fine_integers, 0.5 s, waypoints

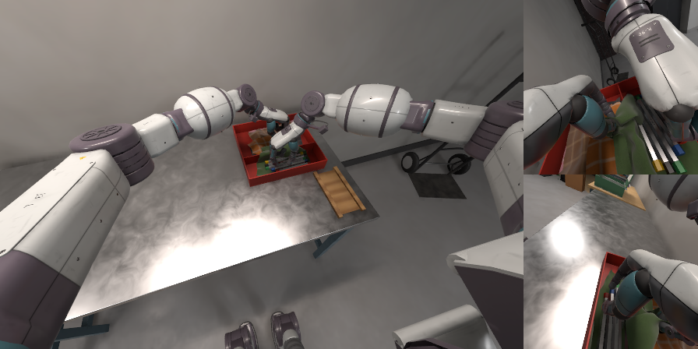R 613 -224 77, -19 -3 -98, 14 99 -6, 17, tips 21 32 153, 23 84 155, 9 54 93. L 745 -254 81, -18 -16 -97, -14 98 -13, 0, tips 20 -48 151, 25 -66 153, 8 -56 79. Base. Head -14 55. Camera 163 -18 673, 56 -14 -81, -25 -97 0
61336,-22429,7697,-2231,-29491,725,1698,2115,3183,15322,2258,8419,15492,869,5422,9272,74531,-25400,8087,1945,-29367,2165,0,1990,-4794,15149,2528,-6632,15330,846,-5578,7872,0,0,0,-2502,9512

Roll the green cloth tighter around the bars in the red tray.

61773,-17738,7469,-2320,-29855,4,1739,2138,3155,15327,2236,8480,15504,862,5422,9376,74583,-25396,8175,1945,-29371,2173,0,2484,-7548,13975,3002,-4067,14103,846,-5583,7866,2,9,1,-2481,9511
